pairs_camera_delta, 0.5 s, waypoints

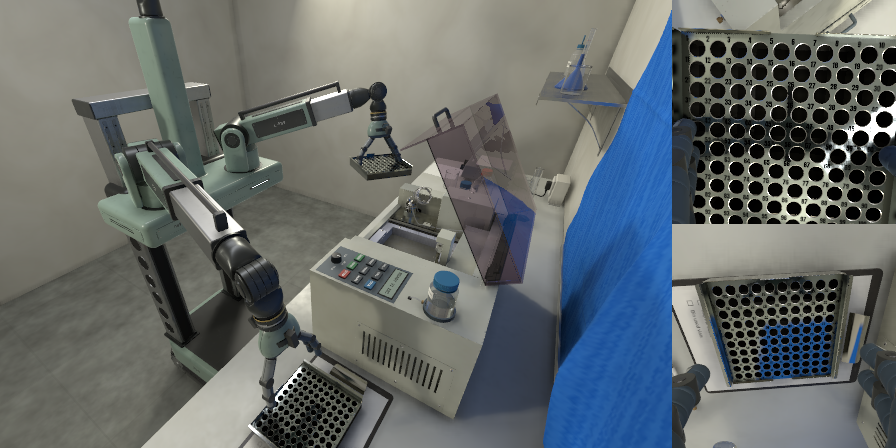R -88 310 656, 20 87 45, 55 -48 68, 121, tips 0 -69 146, 12 69 147, -12 69 147. L 170 -243 1208, 9 93 36, -95 19 -26, 126, tips 0 82 137, 12 -77 147, -12 -77 147. Camera 760, 1 -85 -53

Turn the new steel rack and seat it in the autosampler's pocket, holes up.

R: position x=+0 y=+0 z=+0 grip=+1 thumb thumb_x=+0 thumb_y=+0 thumb_z=+0 index index_x=+0 index_y=+0 index_z=+0 middle middle_x=+0 middle_y=+0 middle_z=+0 | L: position x=-18 y=+41 z=-132 rotation rx=-0.9 ry=-15.3 rz=-8.8 thumb thumb_x=+0 thumb_y=+40 thumb_z=-37 index index_x=+0 index_y=-30 index_z=-30 middle middle_x=+0 middle_y=-30 middle_z=-31
